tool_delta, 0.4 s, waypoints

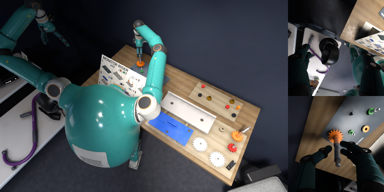R -57 898 959, -1 100 -3, -4 -3 -100, 20, tips 0 -19 145, 12 18 147, -12 18 147. L -556 660 815, 0 100 -1, 97 -1 -25, 126, tips 0 75 145, 12 -74 147, -12 -74 147. Base. Camera 1876, -2 84 54, 100 3 0

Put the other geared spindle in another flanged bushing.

R500502419500500500499t500500501i500500500m500500500 L500500500 B500500500
